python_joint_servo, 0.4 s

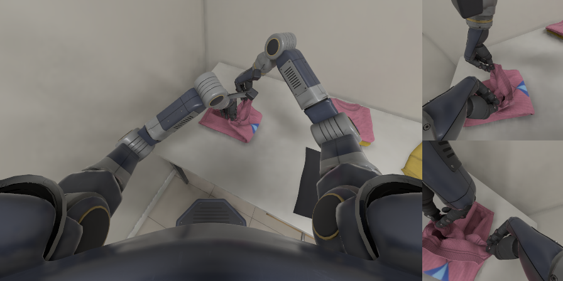R joints 28 70 -57 68 67 -88 -27, 587 -149 925, -11 -20 -97, 55 80 -23, 0, tips 15 39 126, 22 52 126, 5 54 126, -12 47 122, -28 49 109. L joints 5 54 -57 95 33 -88 56, 474 -89 923, -14 -24 -96, -97 25 7, 0, tips 13 -42 125, 22 -51 126, 4 -52 125, -13 -47 122, -27 -49 109. Torso joints 535. Base. Head 0 60. Camera 102 2 1379, 50 0 -87, 0 -100 0
right.servo_j([0.483, 1.214, -0.990, 1.186, 1.161, -1.539, -0.464])
right.gripper.move(0.000)
right.move_thumb(0.015, 0.039, 0.126)
right.move_index(0.022, 0.052, 0.126)
right.move_middle(0.005, 0.054, 0.126)
right.move_ring(-0.012, 0.047, 0.122)
right.move_little(-0.028, 0.049, 0.109)
left.servo_j([0.081, 0.943, -0.997, 1.659, 0.568, -1.539, 0.971])
left.gripper.move(0.000)
left.move_thumb(0.013, -0.042, 0.125)
left.move_index(0.022, -0.051, 0.126)
left.move_middle(0.004, -0.052, 0.125)
left.move_ring(-0.013, -0.047, 0.122)
left.move_little(-0.027, -0.049, 0.109)
torso.move(0.535)
base.move(0.000, 0.000, 0.000)
head.move(-0.001, 1.048)

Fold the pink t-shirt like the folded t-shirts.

right.servo_j([0.493, 1.210, -0.988, 1.196, 1.162, -1.541, -0.465])
right.move_thumb(0.020, 0.078, 0.105)
right.move_index(0.018, 0.029, 0.115)
right.move_middle(0.005, 0.041, 0.120)
right.move_little(-0.027, 0.049, 0.109)
left.servo_j([0.074, 0.946, -0.999, 1.661, 0.564, -1.544, 0.978])
left.move_thumb(0.020, -0.077, 0.105)
left.move_index(0.019, -0.031, 0.116)
left.move_middle(0.005, -0.042, 0.120)
base.move(0.020, 0.038, 0.002)
head.move(0.000, 1.046)
